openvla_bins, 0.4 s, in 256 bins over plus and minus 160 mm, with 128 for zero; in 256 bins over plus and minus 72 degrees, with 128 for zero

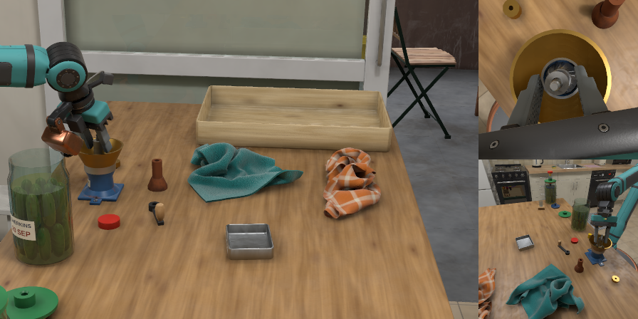R -319 -34 1808, 19 70 68, 88 19 -44, 38. Camera 767, 1 -93 -37

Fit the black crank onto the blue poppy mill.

128 119 124 128 128 128 98
